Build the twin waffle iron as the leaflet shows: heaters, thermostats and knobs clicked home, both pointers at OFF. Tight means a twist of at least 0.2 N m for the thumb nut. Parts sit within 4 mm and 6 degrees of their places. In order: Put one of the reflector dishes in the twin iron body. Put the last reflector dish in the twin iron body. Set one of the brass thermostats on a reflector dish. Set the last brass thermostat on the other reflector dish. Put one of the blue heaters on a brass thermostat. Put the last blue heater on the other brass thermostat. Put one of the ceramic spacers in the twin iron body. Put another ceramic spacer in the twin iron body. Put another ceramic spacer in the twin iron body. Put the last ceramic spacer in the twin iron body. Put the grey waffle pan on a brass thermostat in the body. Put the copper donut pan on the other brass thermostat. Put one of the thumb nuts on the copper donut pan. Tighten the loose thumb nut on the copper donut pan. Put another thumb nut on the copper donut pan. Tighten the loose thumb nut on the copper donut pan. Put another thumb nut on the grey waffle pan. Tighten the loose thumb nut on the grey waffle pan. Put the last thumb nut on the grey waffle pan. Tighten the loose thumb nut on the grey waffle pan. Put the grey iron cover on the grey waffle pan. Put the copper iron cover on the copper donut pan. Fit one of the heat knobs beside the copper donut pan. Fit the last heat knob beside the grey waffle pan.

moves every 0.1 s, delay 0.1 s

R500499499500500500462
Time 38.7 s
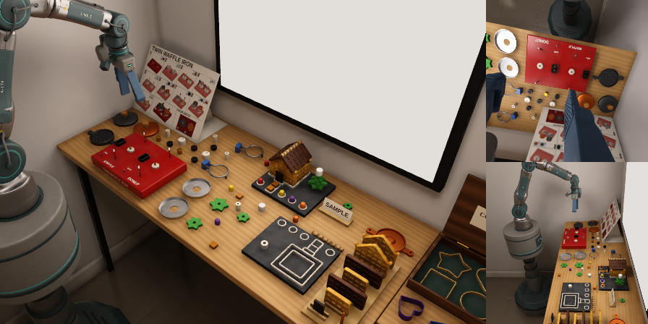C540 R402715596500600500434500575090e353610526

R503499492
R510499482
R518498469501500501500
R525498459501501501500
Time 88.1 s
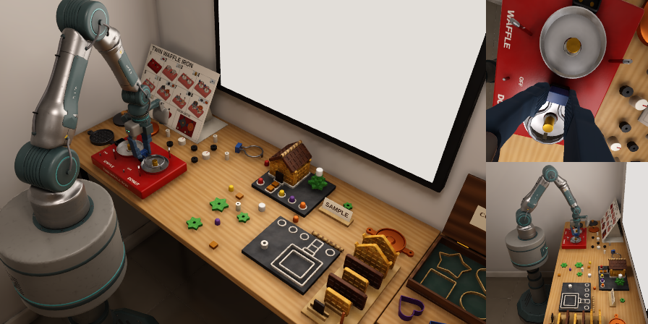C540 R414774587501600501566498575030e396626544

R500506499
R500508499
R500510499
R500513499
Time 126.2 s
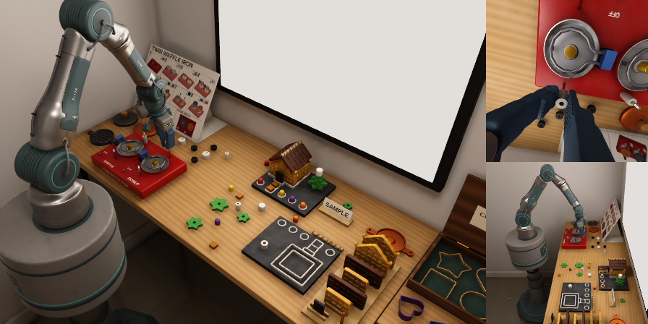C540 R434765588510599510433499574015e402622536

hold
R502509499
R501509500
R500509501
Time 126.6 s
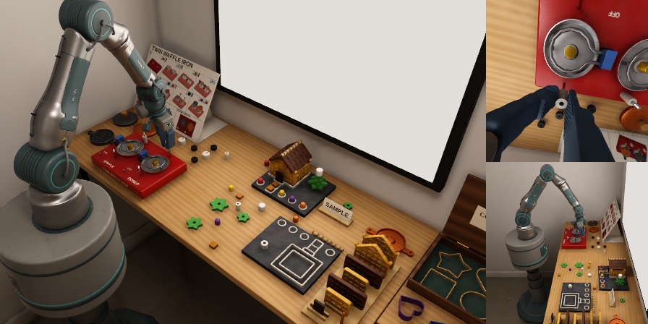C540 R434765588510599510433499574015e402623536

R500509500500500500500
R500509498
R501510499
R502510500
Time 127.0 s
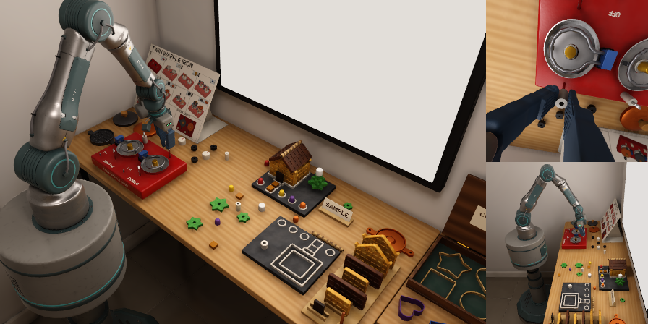C540 R434765588510599510433500574015e402623536

R500510500
R499510500
R499512500
R500513499
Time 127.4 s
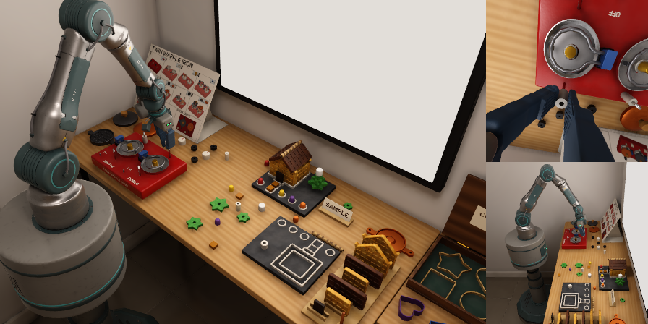C540 R434765588511599510433500575015e401623536

hold
hold
R500505499
R500498500
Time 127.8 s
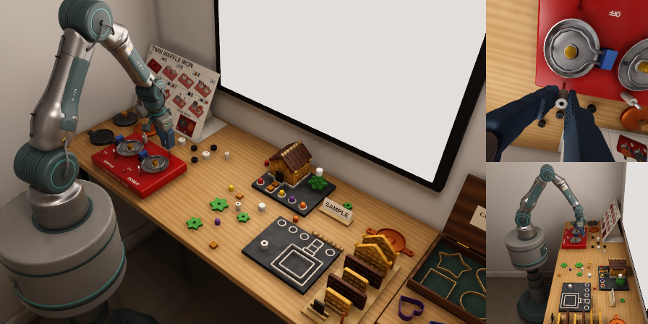C540 R434765588511599510433500575015e401623536

R500496499
hold
R499497497
hold
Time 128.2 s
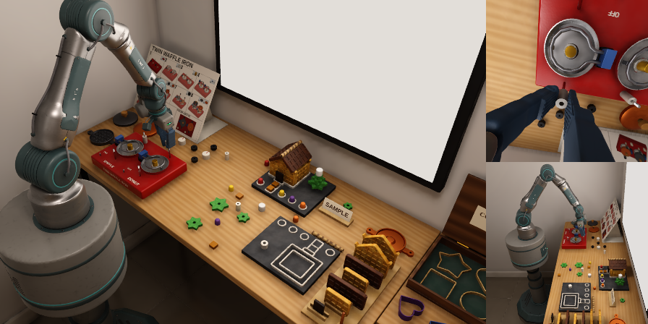C540 R434765588510599510433499574015e401622535

hold
hold
R499499499499500500500
R499500499
R499503499
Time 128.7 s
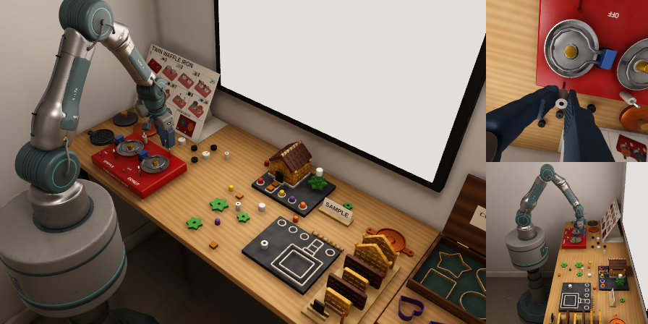C540 R434765588510599509433500574015e401622536

R500505499
R500505499
R500506499
R500507499
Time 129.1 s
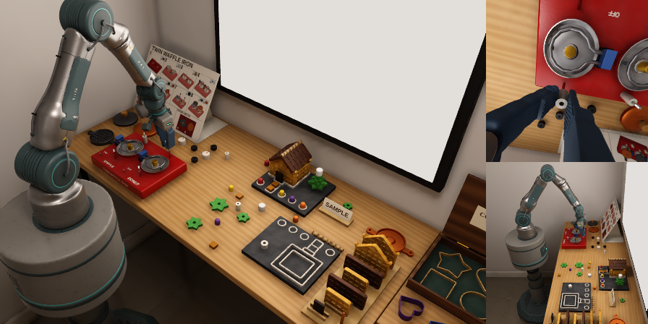C540 R434765588510599509433500575015e401623536

R501508498
hold
R500508499
R499509500
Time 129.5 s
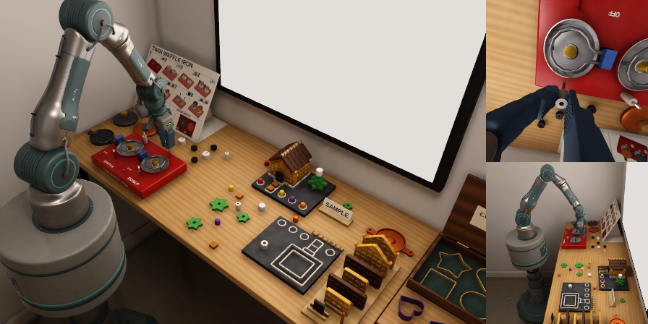C540 R434765588510599509433500575015e402623536

R499509499
R499509497
R500509498
R501510499
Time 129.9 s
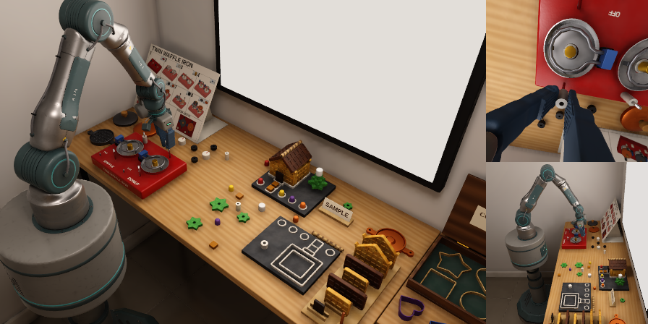C540 R434765588511599509433500574015e401623536

R500510499
R498510499
R499511499
R500512499
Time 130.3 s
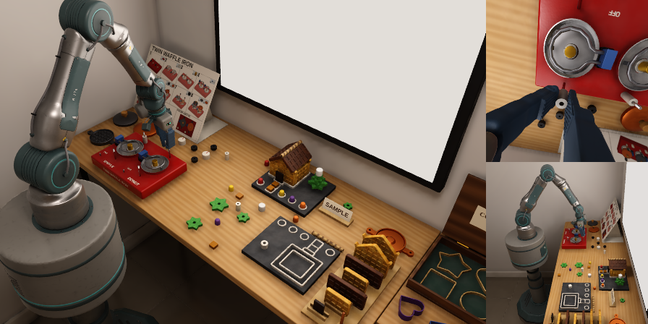C540 R434765588511599509433501575015e401623537

R500513499
hold
hold
R500504499
R500497499
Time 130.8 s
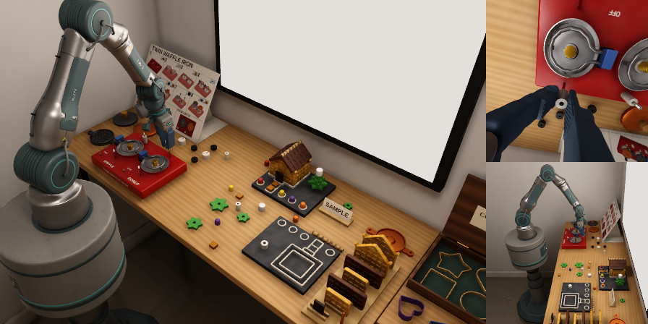C540 R434765588511599509433501575015e401623536

R500496499
R499496498
hold
hold
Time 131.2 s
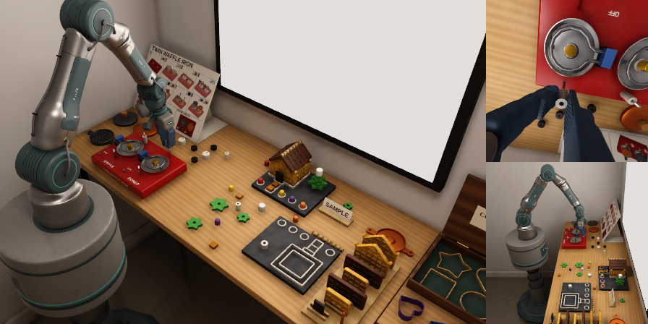C540 R434765588510599509433500574015e401622536

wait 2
R501498500
hold
R501498499
hold
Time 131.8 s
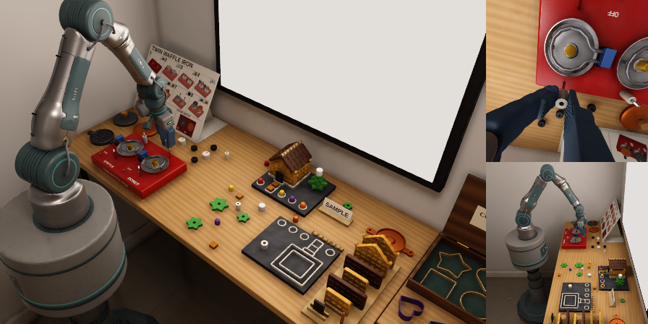C540 R434764588510599509433500574015e401622536

R500500499
R500502499
R500504499
R500505499
R500505499
